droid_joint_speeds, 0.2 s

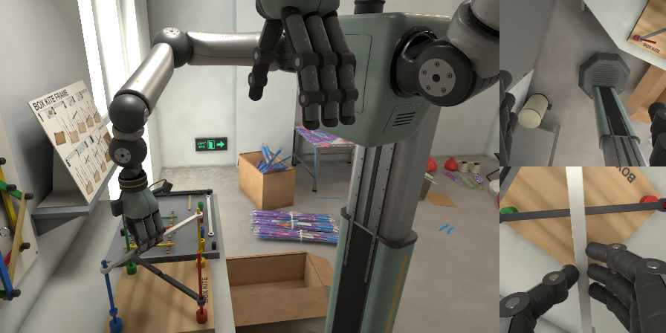R joints 94 17 -117 80 -64 9 38, 573 -105 209, -2 2 -100, -44 90 3, 6, tips 0 -13 144, 23 12 146, 0 11 147, -23 11 146. L joints 163 35 -138 112 -76 51 -122, 440 260 603, 0 0 -100, 0 -100 0, 126, tips 0 76 145, 23 -74 147, 0 -74 147, -23 -74 147. Torso joints 912. Base. Camera 658 570 670, -44 -81 -38, -88 47 2

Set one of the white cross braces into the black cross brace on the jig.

[-0.23, -0.07, -0.07, -0.19, 0.15, -0.11, -0.09, 1.00, 0.000, 0.000, 0.000, 0.000, 0.000, 0.000, 0.000, 0.000, 0.000, 0.000, 0.000, 0.000, 0.00, 0.00, 0.00, 0.01, 0.00, 0.00, 0.01, 0.00, 0.000, 0.000, 0.000, 0.000, 0.000, 0.000, 0.000, 0.000, 0.000, 0.000, 0.000, 0.000, 0.001, 0.000, 0.000, 0.00]
